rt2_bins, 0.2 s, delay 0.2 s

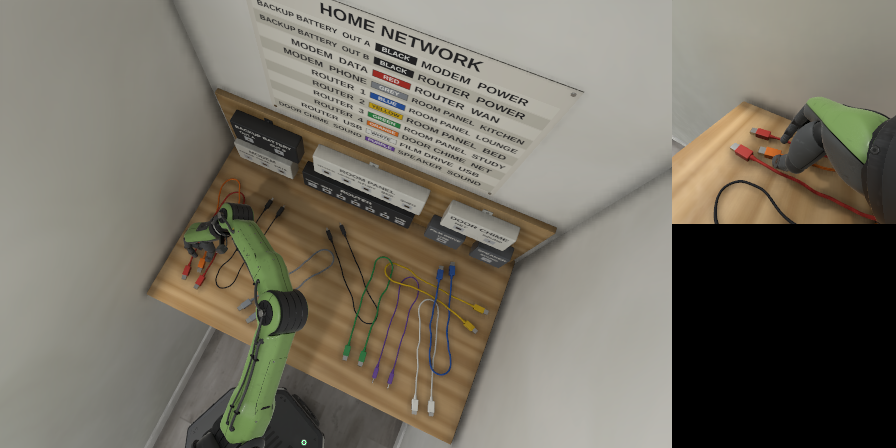R 505 -364 838, -19 36 -91, 87 50 2, 12, tips 15 28 125, 15 65 125, 6 43 74, -10 40 66. Base. Camera 19 -441 2063, 23 -20 -95, -67 -74 -1

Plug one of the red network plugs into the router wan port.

0 128 128 130 128 128 128 224 128 128 128 128 128 128 128 128 128 128 128 128 128 128 128
